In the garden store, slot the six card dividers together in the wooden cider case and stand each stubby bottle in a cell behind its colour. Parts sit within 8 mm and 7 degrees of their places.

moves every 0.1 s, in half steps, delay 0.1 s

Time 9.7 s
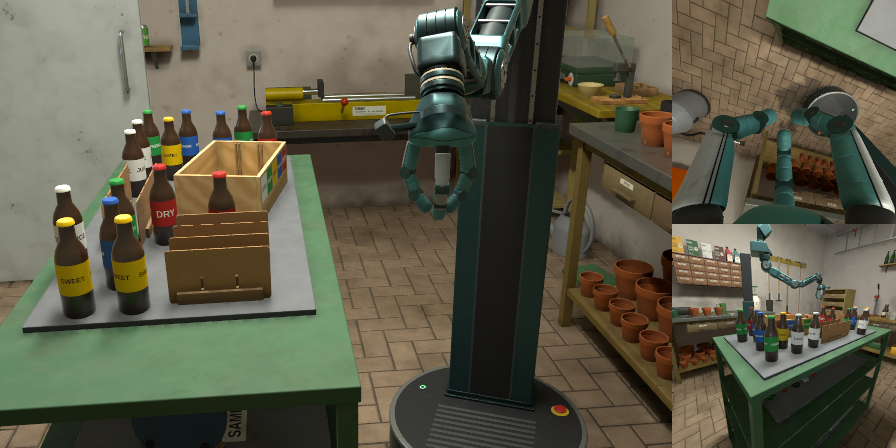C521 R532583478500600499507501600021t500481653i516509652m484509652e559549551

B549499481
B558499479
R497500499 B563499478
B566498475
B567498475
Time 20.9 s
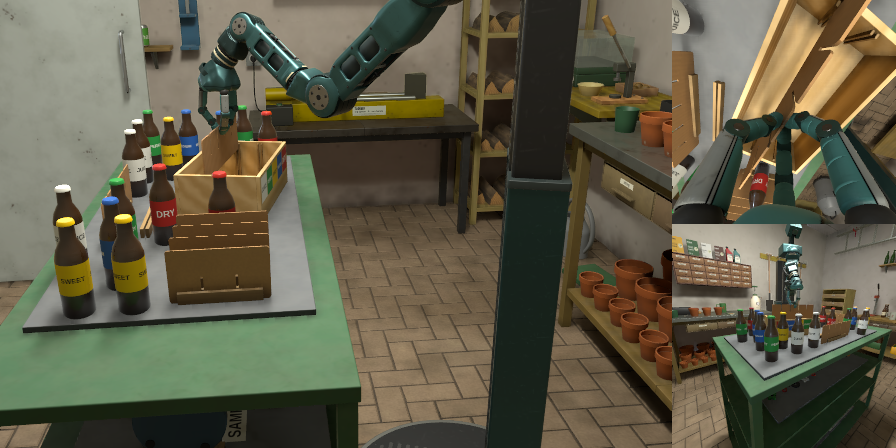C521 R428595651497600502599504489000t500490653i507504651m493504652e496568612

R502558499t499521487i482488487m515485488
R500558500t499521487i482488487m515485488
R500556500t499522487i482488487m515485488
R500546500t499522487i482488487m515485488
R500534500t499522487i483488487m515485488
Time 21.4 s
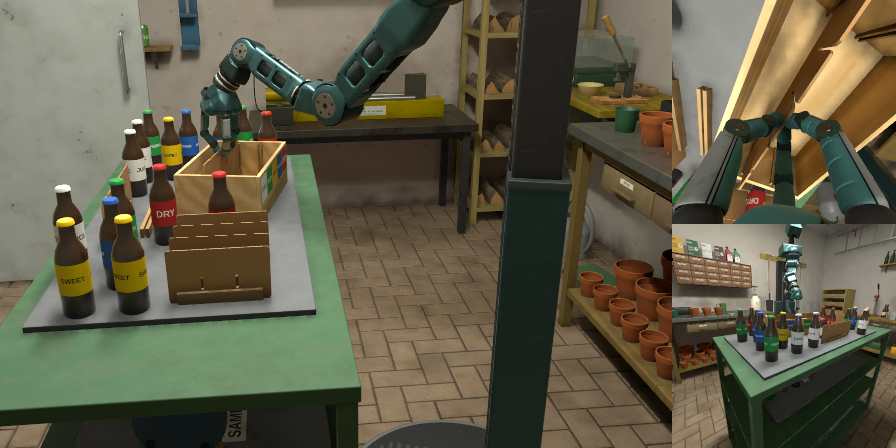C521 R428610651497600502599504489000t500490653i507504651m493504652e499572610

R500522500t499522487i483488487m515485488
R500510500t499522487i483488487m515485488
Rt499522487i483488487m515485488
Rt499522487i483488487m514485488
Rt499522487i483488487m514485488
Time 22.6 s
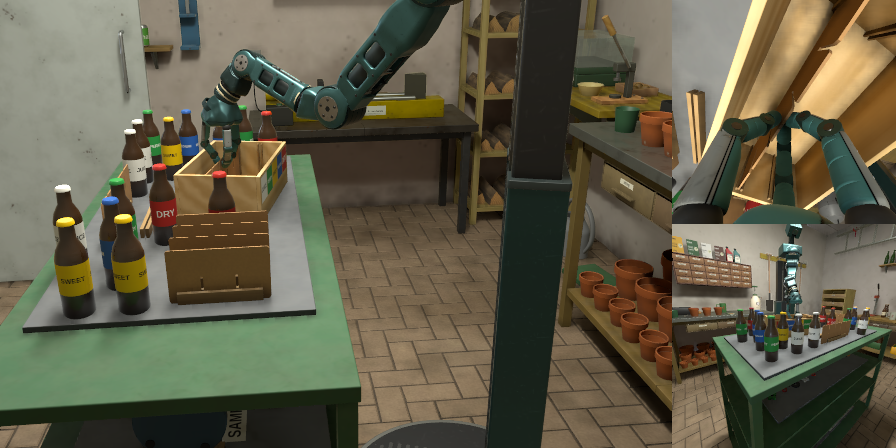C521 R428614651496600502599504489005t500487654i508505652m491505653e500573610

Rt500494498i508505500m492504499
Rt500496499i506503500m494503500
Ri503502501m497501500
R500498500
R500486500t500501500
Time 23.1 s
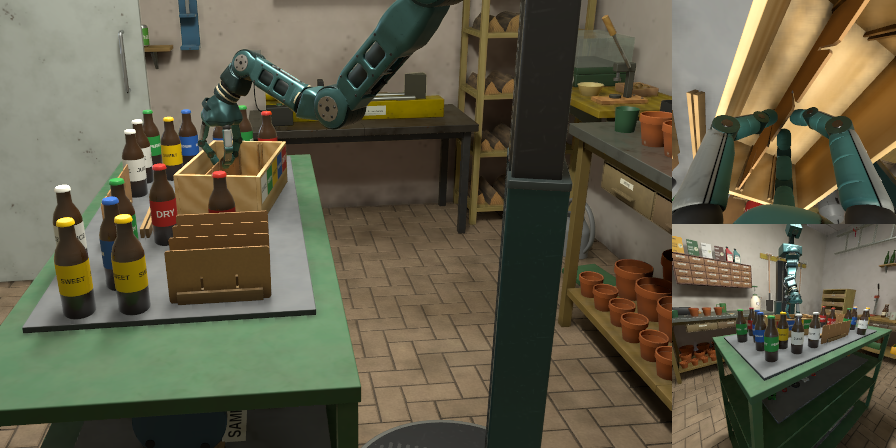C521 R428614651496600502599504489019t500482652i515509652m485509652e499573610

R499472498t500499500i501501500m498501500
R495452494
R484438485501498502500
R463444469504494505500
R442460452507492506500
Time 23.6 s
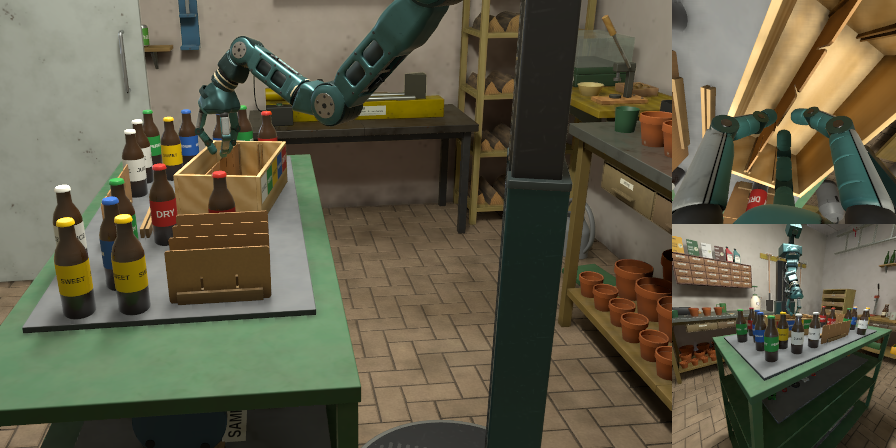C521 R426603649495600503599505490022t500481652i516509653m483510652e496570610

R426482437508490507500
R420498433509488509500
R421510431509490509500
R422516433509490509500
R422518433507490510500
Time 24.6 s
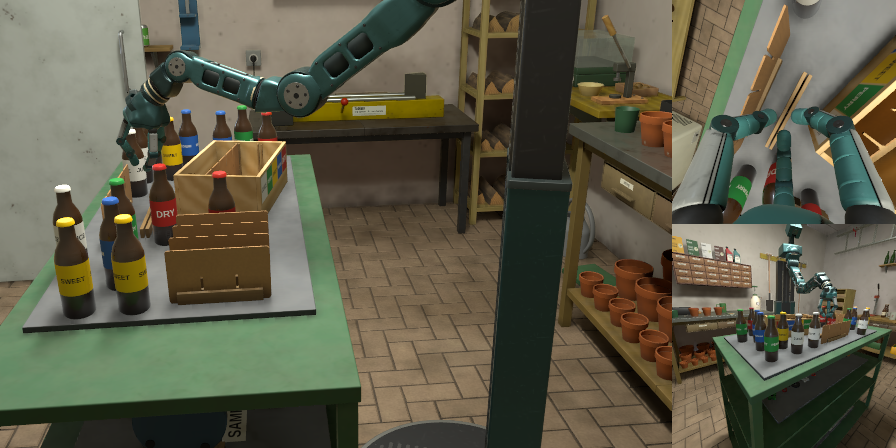C521 R385606615478596516598521508022t500481652i516509653m483510652e478559591

R450510459505496506500
R470506474503498505500
R487502491
R496502497
hold
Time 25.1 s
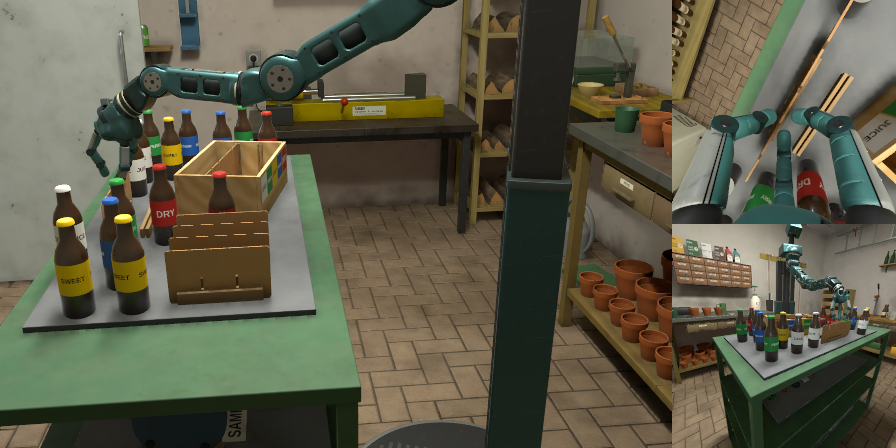C521 R376608607474595518596524511022t500481652i516509653m483510652e473553588

hold
R501514502
R503530501501500502500
R501538502
R500536500t500502500i497499500m502499500
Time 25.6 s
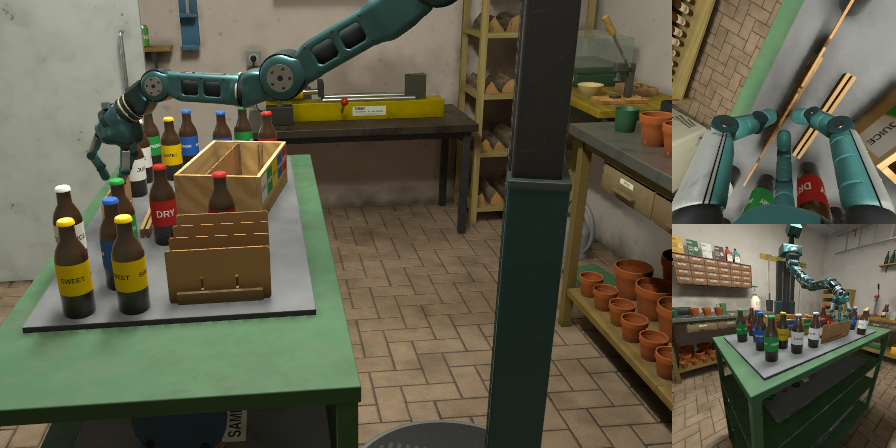C521 R376612607473595518596525511022t500481652i516509653m483510652e473553588

R500520500t500504500i496497500m504498500
R500508500t500504500
R500502500t500504500i495497500m504498500
Rt500504500i495497500m504498500
Rt500504500i495497500m504498500
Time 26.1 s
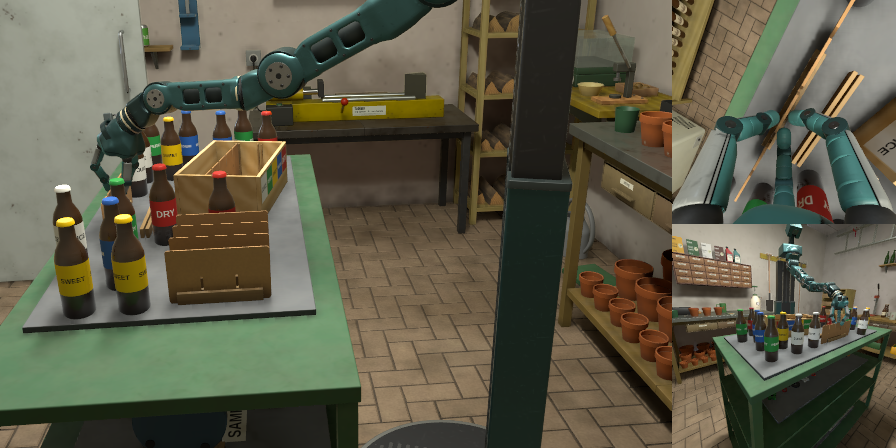C521 R376616607473595518596525511012t500486652i511507653m487507652e472552588

Rt500504500i495497499m504498500
Rt500499500i499499499m505497500
Rt500499500
R500498500m506497499
R500484500t500505498i496498498m505497497
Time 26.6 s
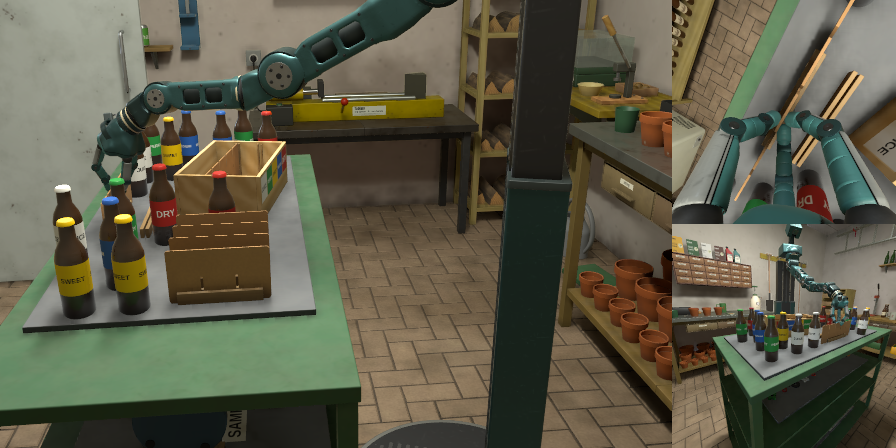C521 R376616607473595518596525511006t500486653i508505652m491505653e472552588

R500468500t500511495i488493493m512493492
R501446502t500517491i481489487m519489486
R504428503t500518490i481489486m521488484
R512408507
R526398514499500498500
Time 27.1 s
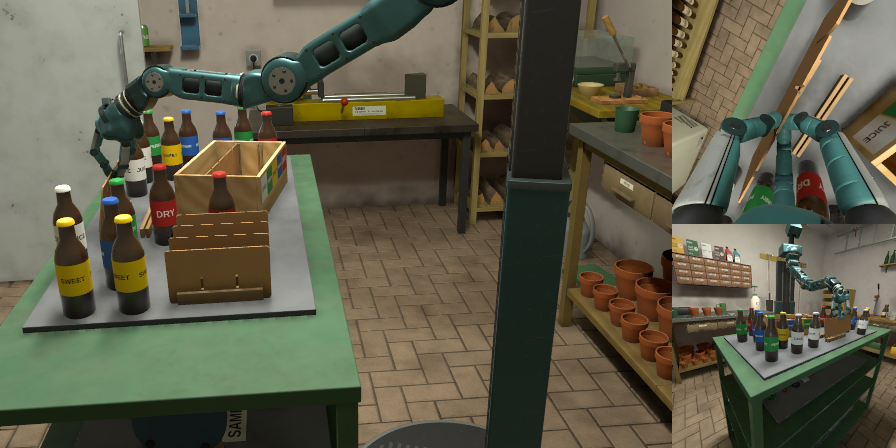C521 R376603607473595518596525511000t500489652i505503651m494504652e475556588

R548404526500502496500
R566418538499504494500
R583440550501506493500
R593460553501506493500
R600480557500508491500
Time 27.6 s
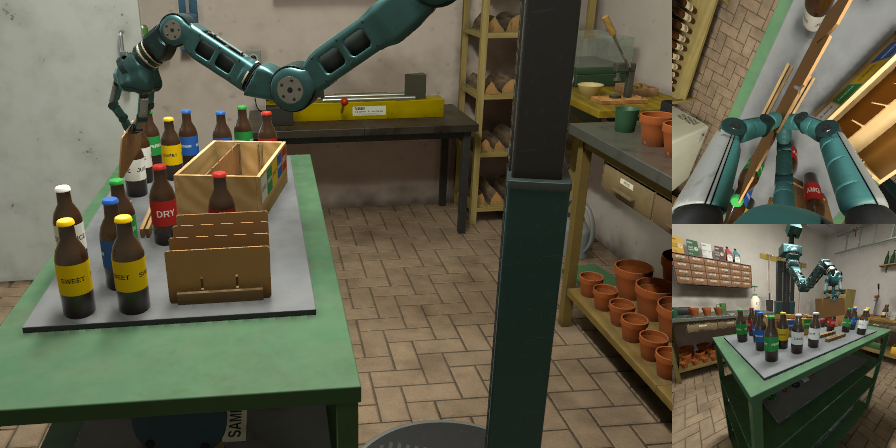C521 R392581616476595519597522508000t500489652i505503651m494504652e481562594

R600494559500508491500
R600506559500508491500
R602512558498510492500
R602514558498512492500
R600514559500512491500
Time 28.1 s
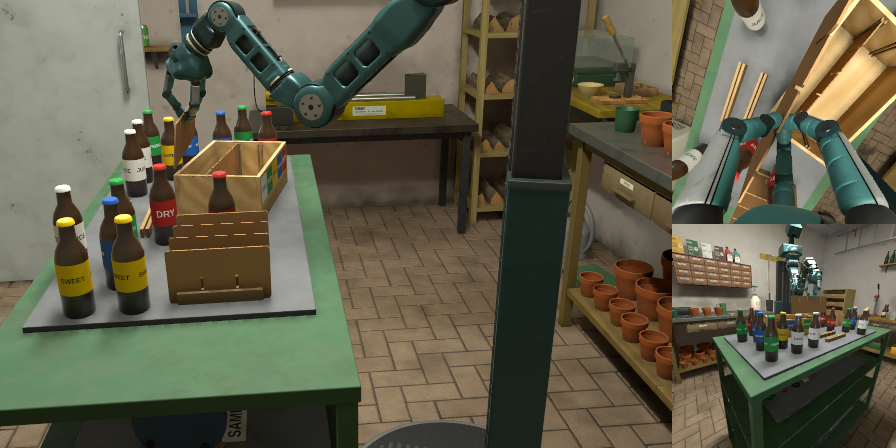C521 R419581632483596520599517501000t500489652i505503651m494504652e493572601

R598514558500512491500
R591514552499514494500
R567510539499510494500
R542506524500506496500
R518502511501504497500
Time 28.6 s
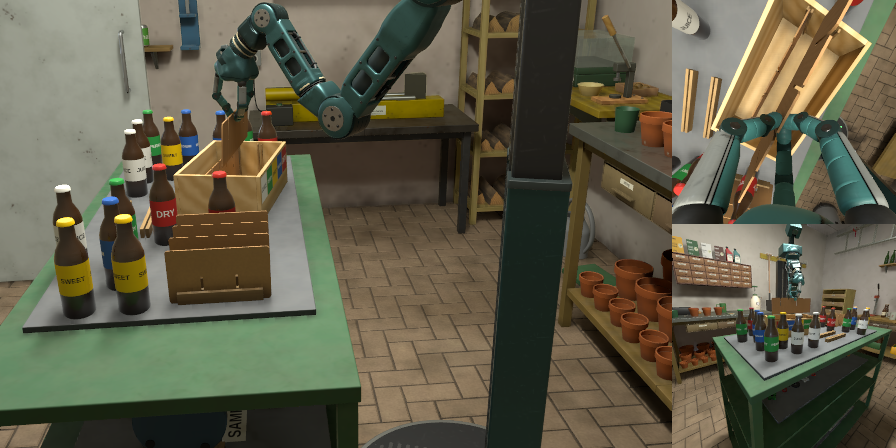C521 R441584645491597521599512491000t500489652i505503651m494504652e503577605

hold
R500500500
hold
R500500500
hold
R499504498503502496500
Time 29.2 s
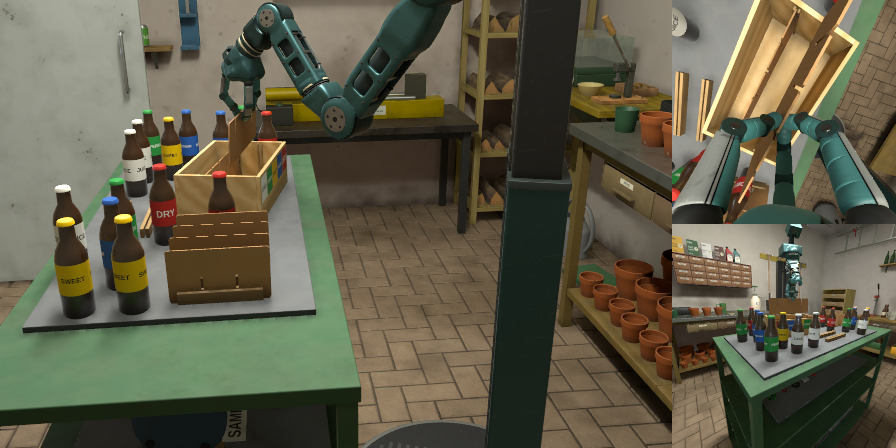C521 R443584645492597522599511489000t500489652i505503651m494504652e503577605

R498510496505504491500
R499516494507506490500
R500518496504504494500
R501516497
R501510497502500499500
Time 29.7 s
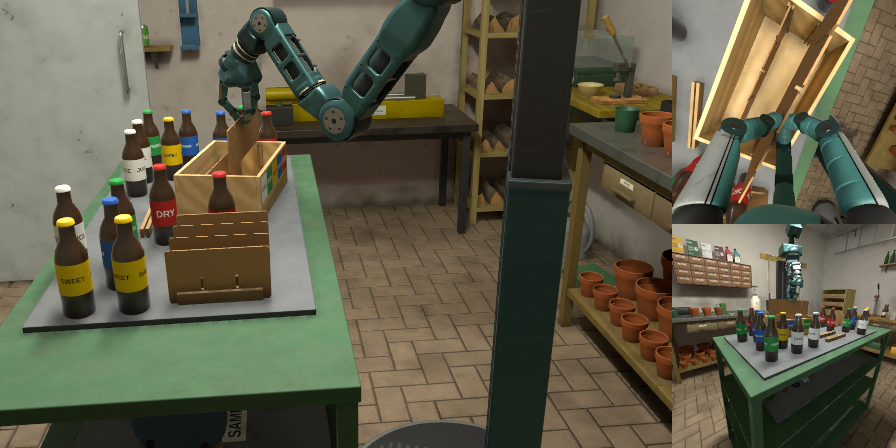C521 R443588645498597525599505486000t500489652i505503651m494504652e503578603

R498510496500500500500
R499510498498500501500
R500512500496500500500
R502514504494500501500
R501518506494500501500
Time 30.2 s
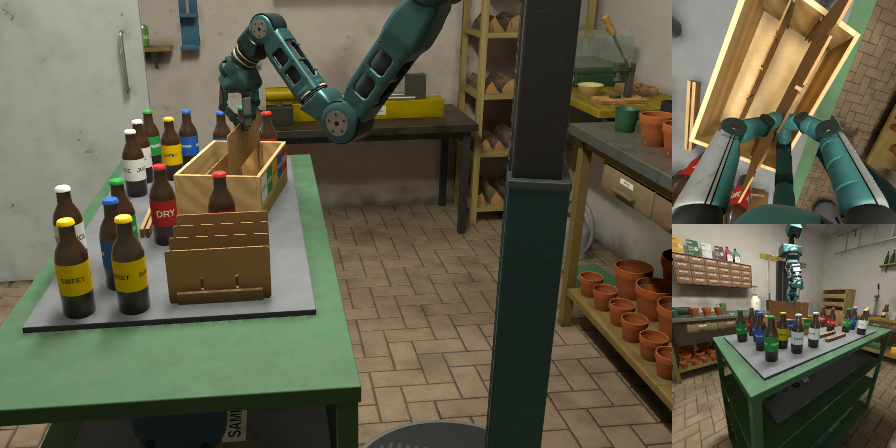C521 R443591644498597524599505486000t500489652i505503651m494504652e504579602

R500524504
R501534502
R500546500
R500554500
R500560500
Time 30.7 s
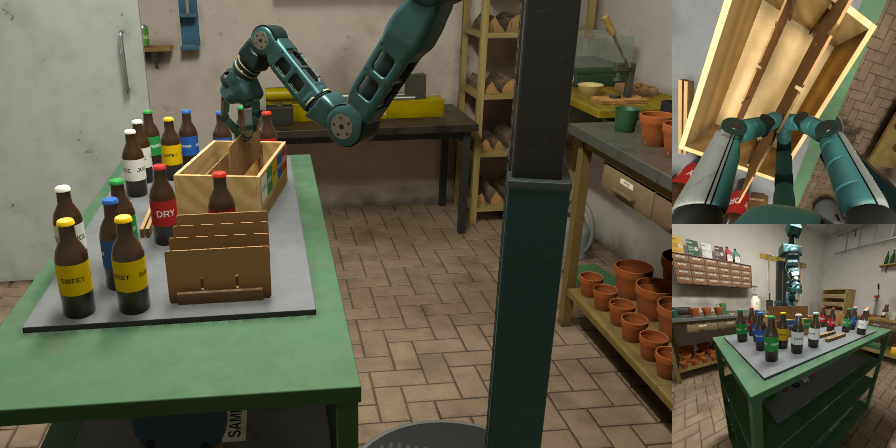C521 R443600645498598521599505486000t500489652i505503651m494504652e508582600

R500558500
R500550500
R500540500
R500528500
R502516499
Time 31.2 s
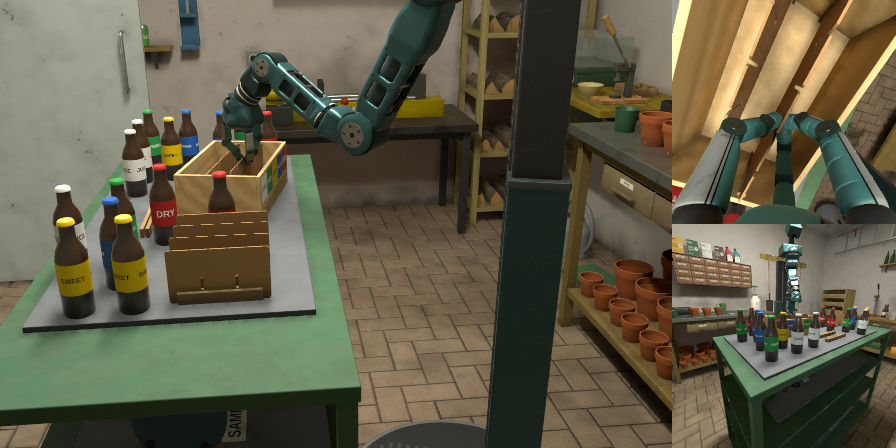C521 R443613645498598521599505486000t500489652i505503651m494504652e512584598

hold
hold
hold
R498500501t500512494i486492491m515491490
R498498501t500504498i495497497m505497497
Rt500499500i501500500m499500500
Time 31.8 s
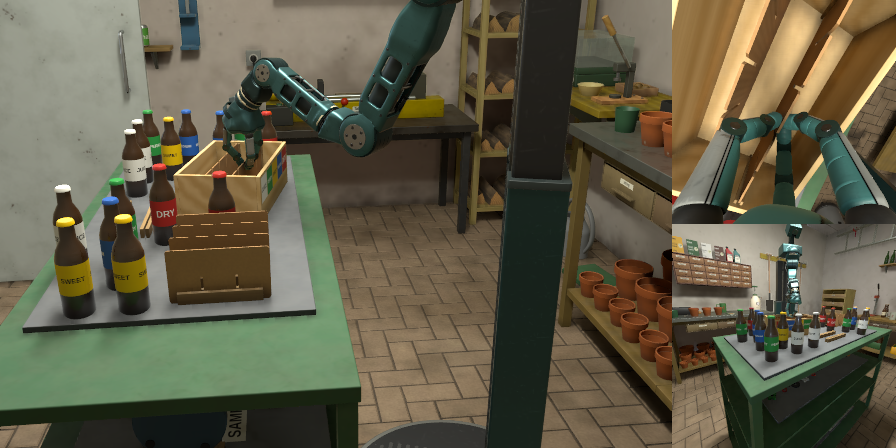C521 R443614645498598522599505486000t500489652i505503651m494504652e512585598

Rt500499500
Rt500499500i502501500m499501500
Rt500498499m498501499
Rt500496499i506503500m495503499
Rt500495500i507504501m494503500
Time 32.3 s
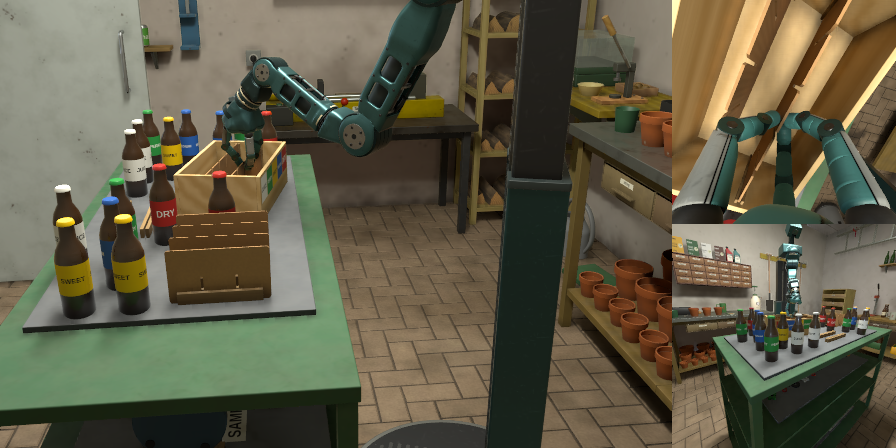C521 R443614645498598522599505486007t500485652i508505651m490506651e512585598

Rt500497501m495503501
R500498500t500500501i504502501
R502486499
R499468498t500499500i503502501m497502501
R493444490500498500500
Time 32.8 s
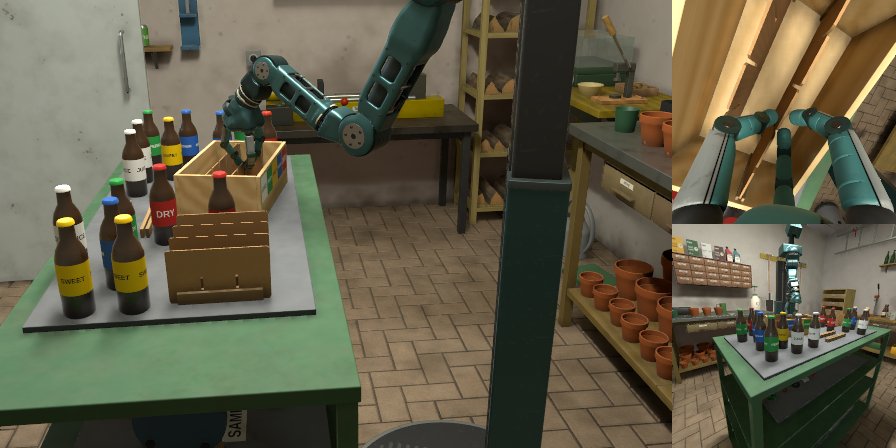C521 R443611645498598522599505486018t500482653i515509652m485509652e512584598

R485428476498494501500m498501500
R469432453496486500500
R455448428495478498500
R447466410492474497500
R447480401492474497500
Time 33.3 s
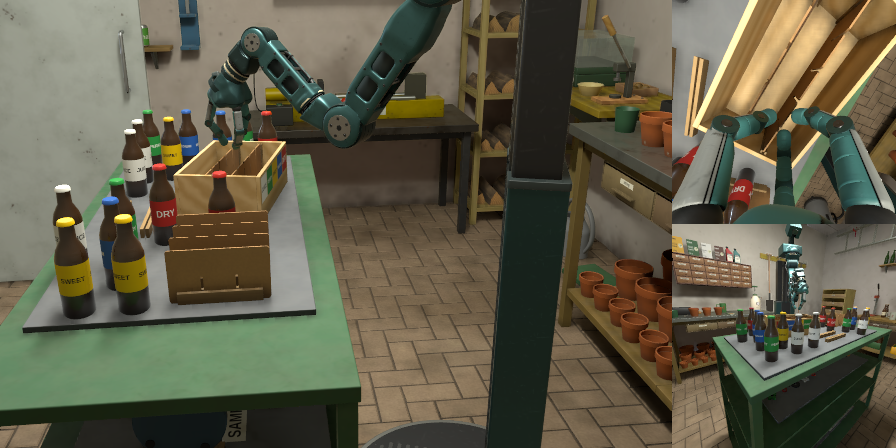C521 R434596631495598518600505500022t500481653i517510653m483510652e502579597

R454490398492474497500
R462494394492472497500
R468494394492472497500
R473494391492474497500
R481496389492474497500
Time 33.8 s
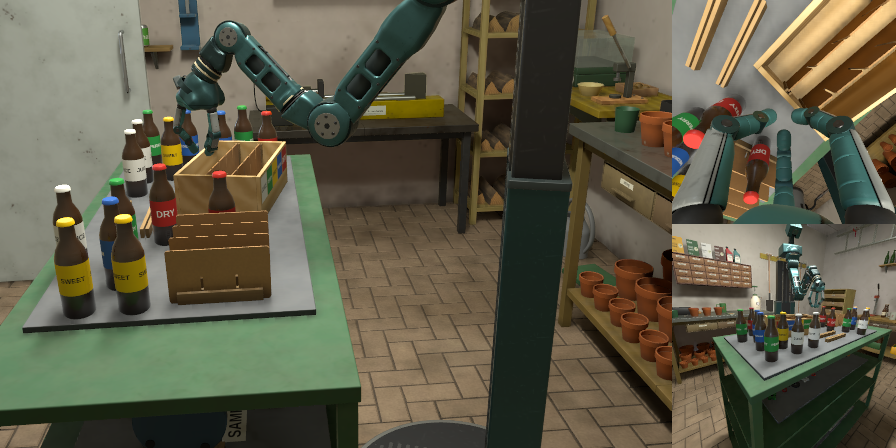C521 R424594602495599510597502525022t500481653i517510653m483510652e495577589

R488498389492474497500
R494498388492472497500
R501502389493472494500
R508510390493472494500
R514522392493474494500
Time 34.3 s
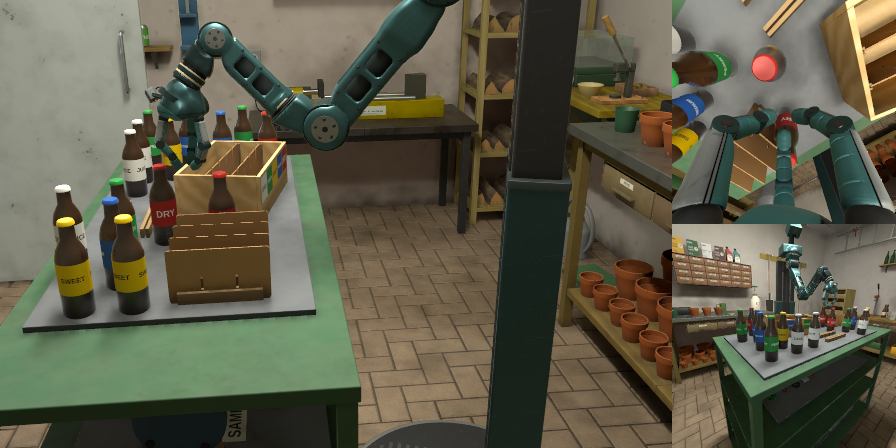C521 R424594572498600503588501548022t500481653i517510653m483510652e493576578

R517540408494478496500
R515556429496482497500
R511554457497490499500
R505540482497496499500
R501522497
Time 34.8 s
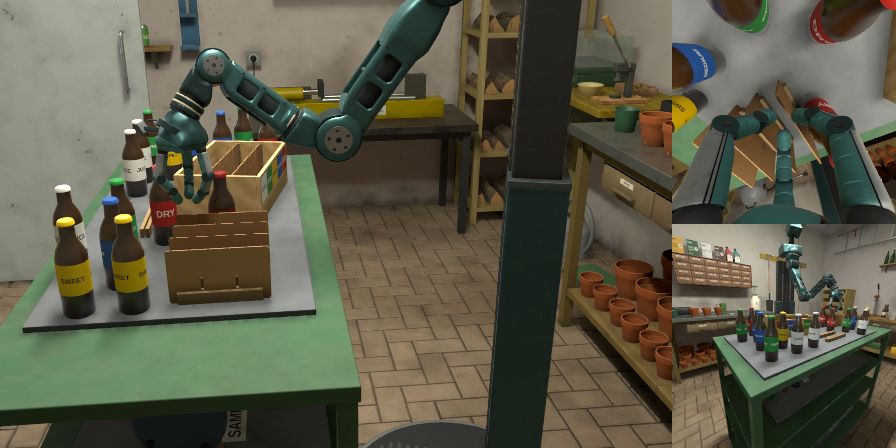C521 R427606556500600500581500559022t500481653i517510653m483510652e499580572

hold
hold
hold
R502514499
R502528499
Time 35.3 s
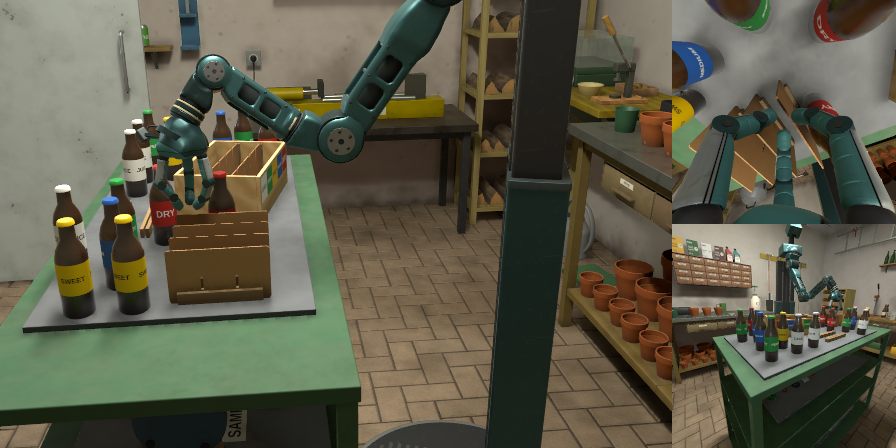C521 R427608556500600500581500559022t500481653i517510653m483510652e499581572

R500536500
R498534501t500503500i497498500m502499500
R500524500t500505500i495497500m504498500
Rt500505500
R500500500501498502500t500505500i495497500m504497500
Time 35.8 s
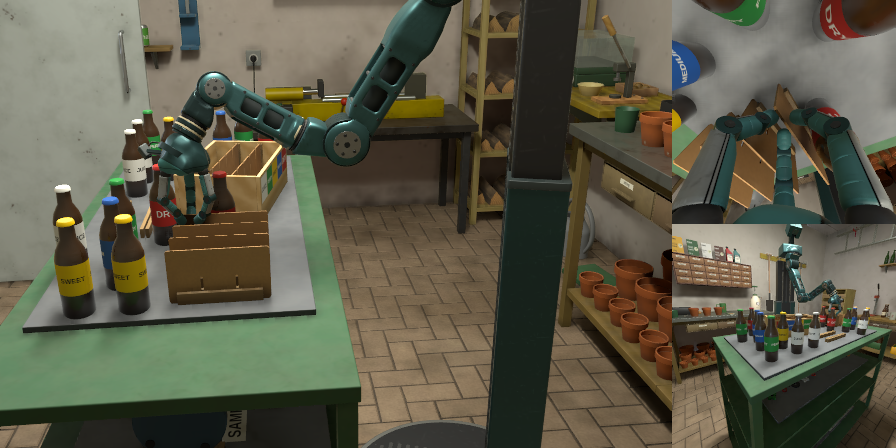C521 R427615556500600500581500559014t500485653i513507653m486508653e502582573

R500500500t500505500i495497500m504497500
Rt500505500i495497500m504497500
Ri499499499m505497500
Rt500500499m505497500
Rm506497499
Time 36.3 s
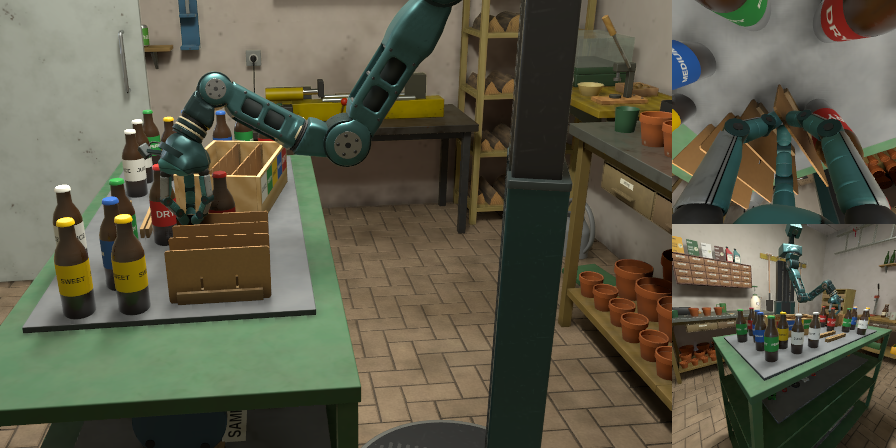C521 R427615556500600500580500560005t500490653i511506653m491505653e502582573

R500498500t500508497i489494495m508495495
R500484500t500519490i476486484m521488483
R500468500t500527482i466480471m531482471
R500448500t500527481i465480468m532481469
R500430500
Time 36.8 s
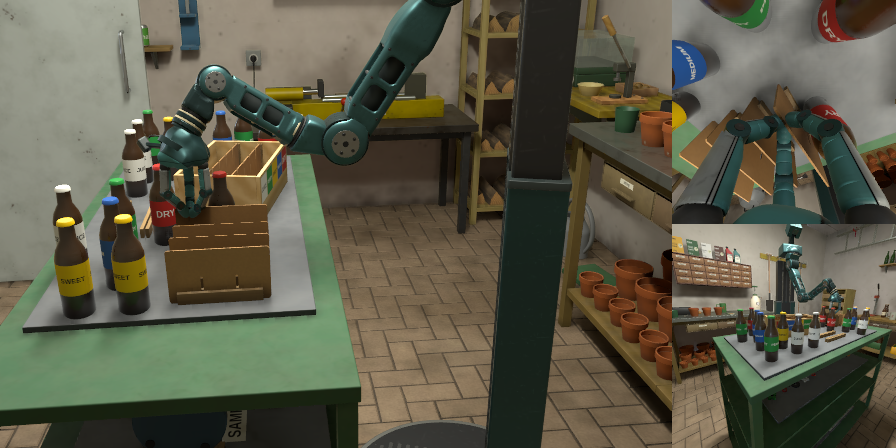C521 R427609556499600500580500560000t500494651i509505652m494503651e500581572

R500406500
R500392500
R499384503
R498386510501502497500
R493396528501504497500
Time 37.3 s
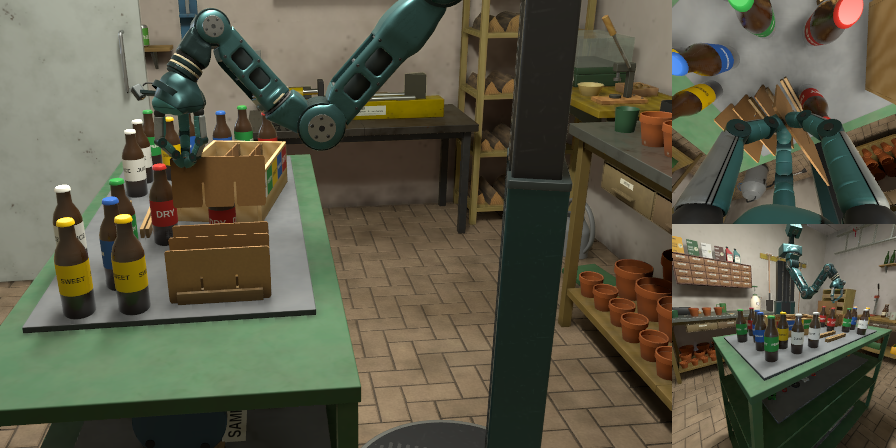C521 R427581557499600500580500560000t500494651i509505652m494503651e487571572

R485412549500504500500
R478446576500506500500
R475478598499508498500
R477496610499510498500
R478502614500510500500
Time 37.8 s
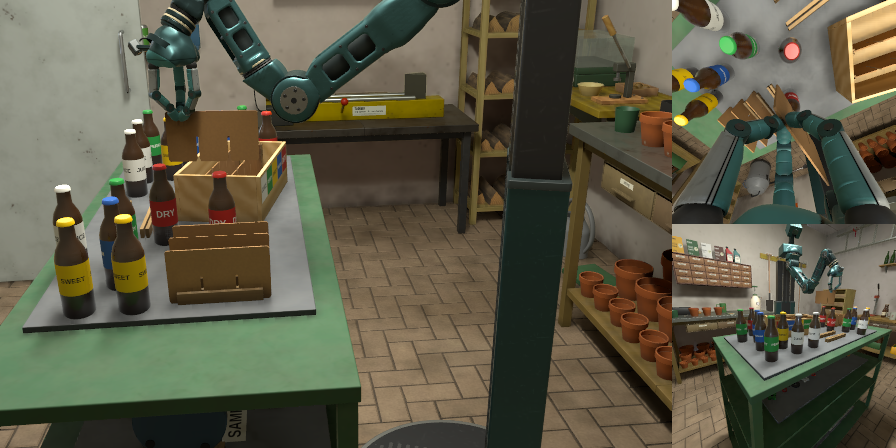C521 R421568578500600500584500554000t500494651i509505652m494503651e478561583

R481506615501510502500
R484506616501508502500
R489506613500508500500
R492504614500508500500
R494504615502506499500
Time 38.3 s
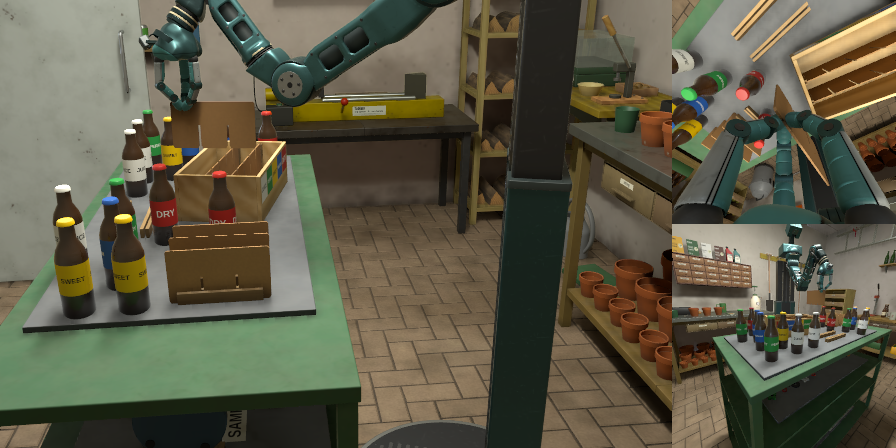C521 R417570608500600500588500547000t500494651i509505652m494503651e478557600

R497504616503506501500
R501506616501506502500
R506506616501506502500
R508508616500506500500
R510514612500506500500
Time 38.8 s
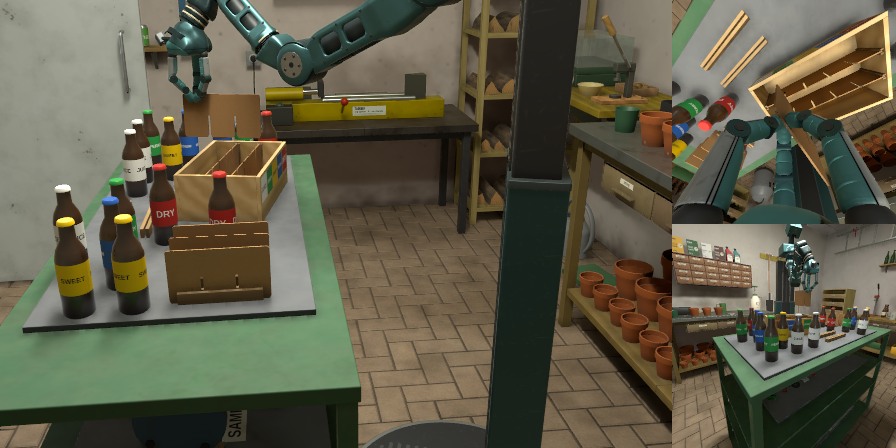C521 R418571639500600500590500543000t500494651i509505652m494503651e481549617

R513530602
R512544587503502501500
R508544556503502501500
R503536525
R501522506
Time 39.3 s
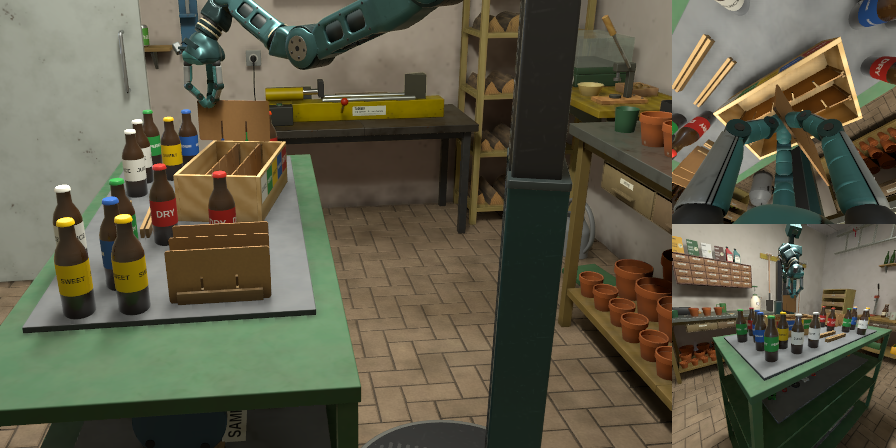C521 R420581658500600500591500541000t500494651i509505652m494503651e485544626

hold
hold
hold
R504508500503500505500
R508516498507502510500
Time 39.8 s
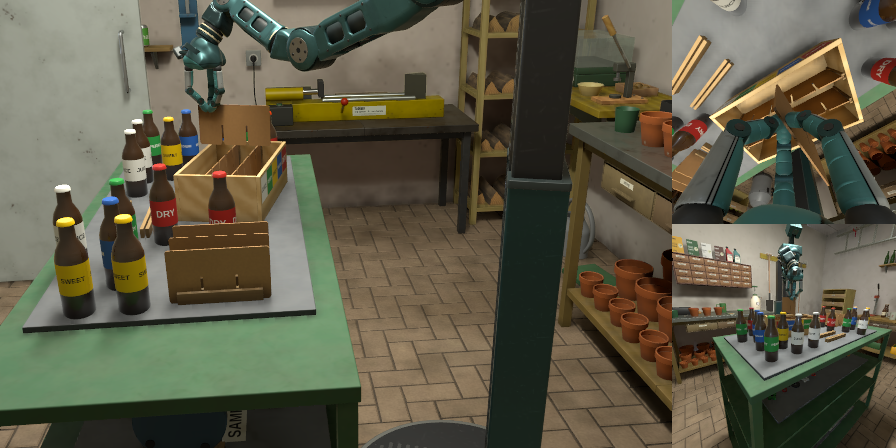C521 R420582658498600501591501541000t500494651i509505652m494503651e486546625

R508520498
R504518498502500504500
R504514500
R506512499500500500500
R502512499501500497500
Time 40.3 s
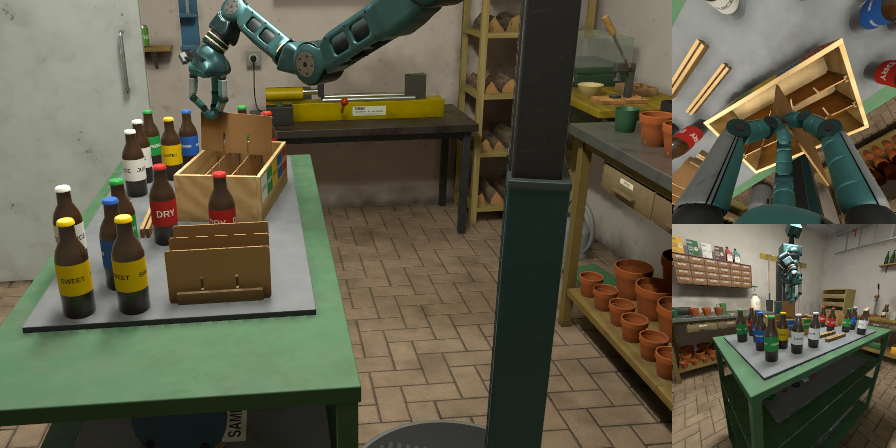C521 R422587658495600504592503540000t500494651i509505652m494503651e489553624

R497514499499500494500
R493514499499500494500
R494514501499500494500
R496518500499500494500
R496524502
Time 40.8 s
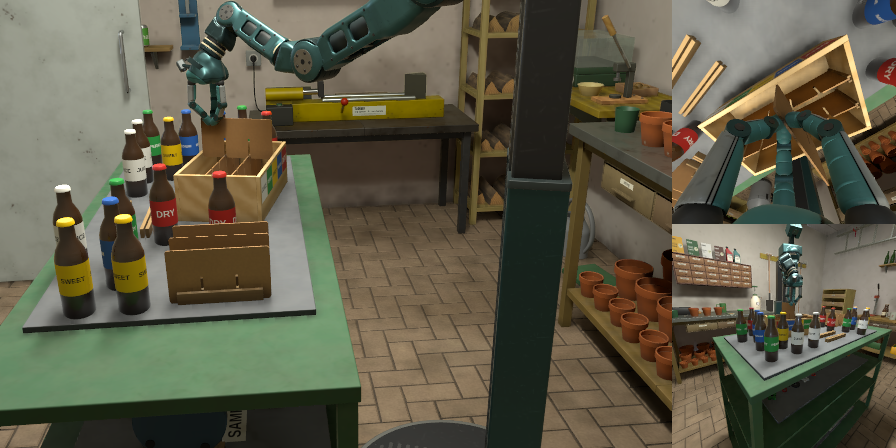C521 R421591658500600503592498540000t500494651i509505652m494503651e487550624

R496532502
R500542500
R502542499
R502536499
R502536499m531482471
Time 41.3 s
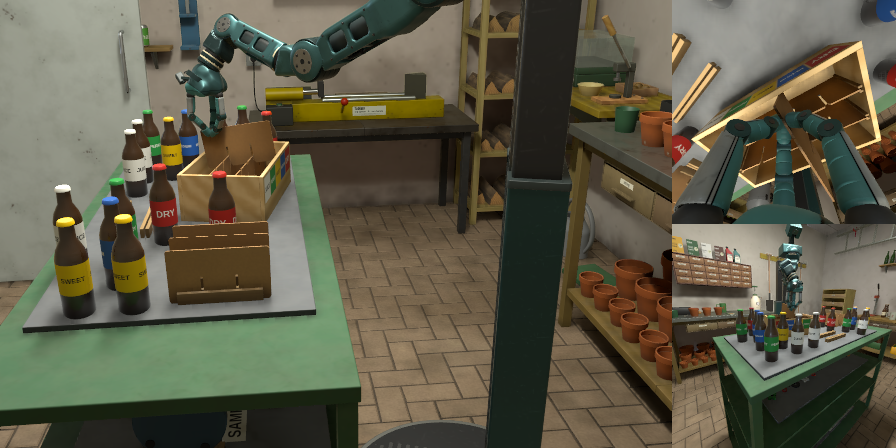C521 R420597658500600503592499540000t500494651i509505652m495503651e487550623

R502546499
R502562499i466480470
R503580501
R490508507499500498500
R488508508499500498500t500524483
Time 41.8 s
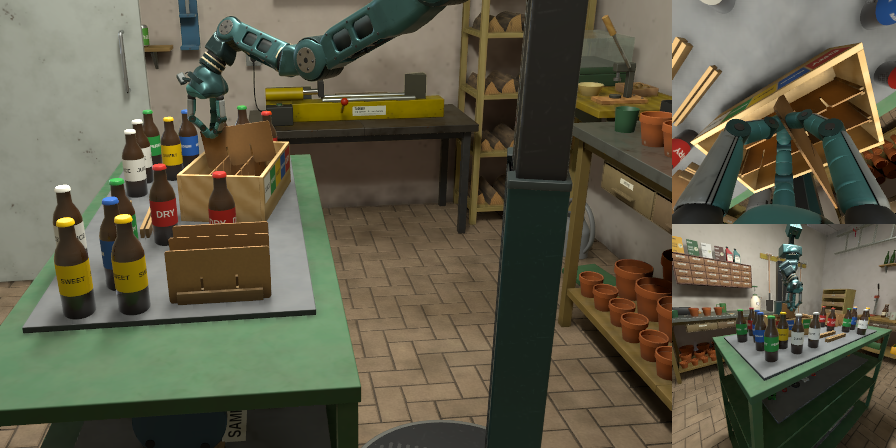C521 R420598658499600505592499540000t500494650i509505651m495503651e487550623

hold
hold
hold
hold
R500512500
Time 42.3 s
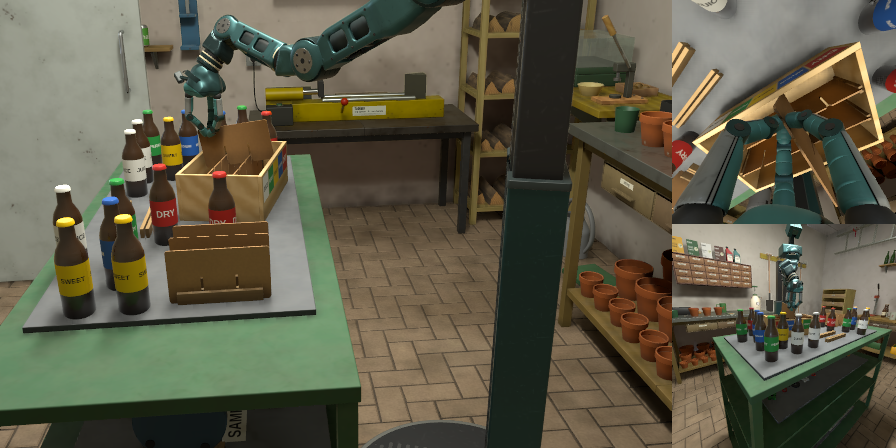C521 R418597659498600505592500540000t500494650i509505651m495503651e486550623

R498510501t500524482m530483471
R500508500t500523482
R500506500m529483471
R502504499t500522483
Rt500523483
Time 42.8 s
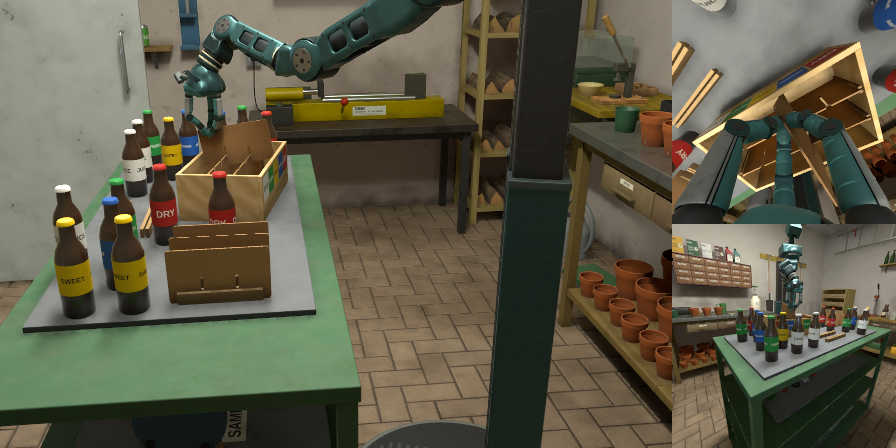C521 R418597659498600505592500540000t500494650i509505651m495503651e486550623

R502500499499500503500
R504498500500500504500
R506494499501500506500t500524483m530483472
hold
hold
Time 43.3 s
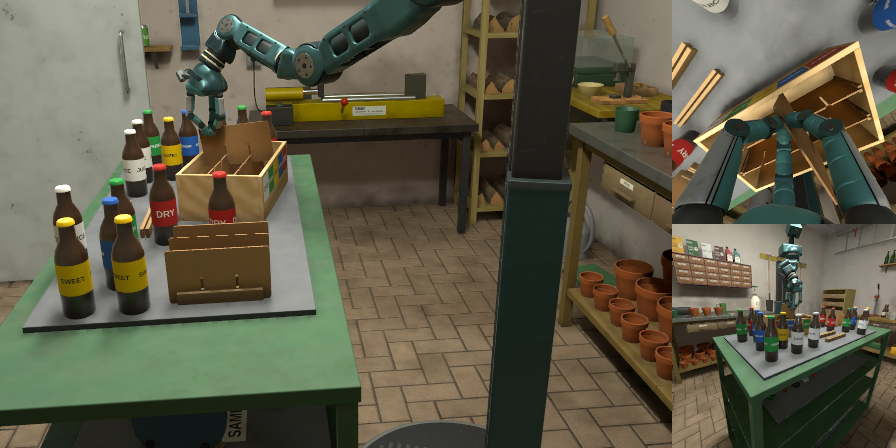C521 R419597659495600505592502540000t500494650i509505651m495503651e488553623

hold
R503494501501500506500t500525483m531482471
R504488500499500512500
R511490499499500516500
R513494499501500517500
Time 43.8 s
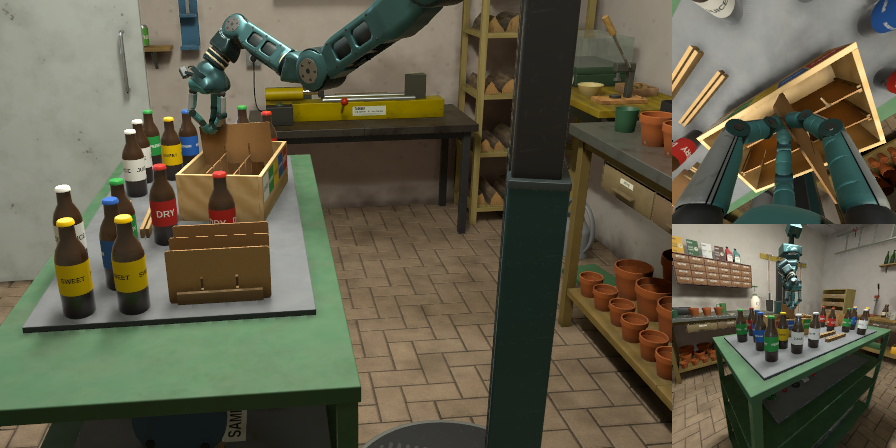C521 R420595659488599504591509540000t500494650i509505651m495503651e491557622

R508500498501500513500
hold
R500502500
hold
R500502500
